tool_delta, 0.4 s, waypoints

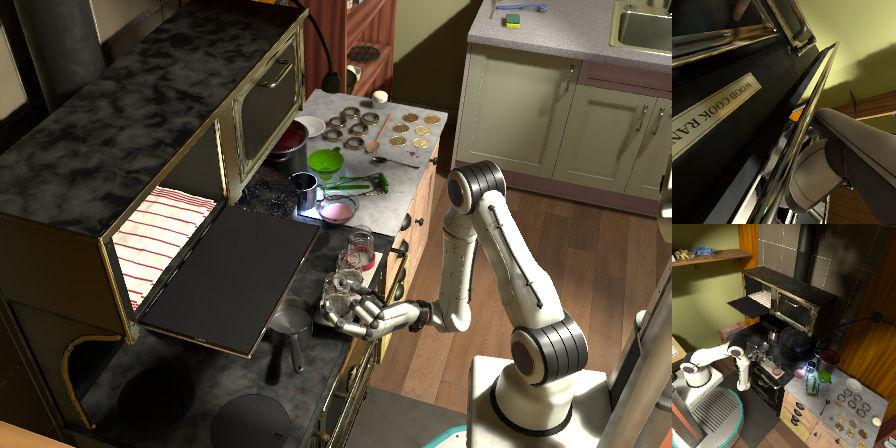R 5 1251 1143, -82 -33 46, -49 1 -87, 60, tips 21 25 177, 34 106 178, 9 107 178, -14 61 80, -31 59 72. Base. Camera 2056, 0 66 75, 100 0 0

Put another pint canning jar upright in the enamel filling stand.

R509500497500500500501t500499500i500501500m500501500r500500499l501500500 B500500500
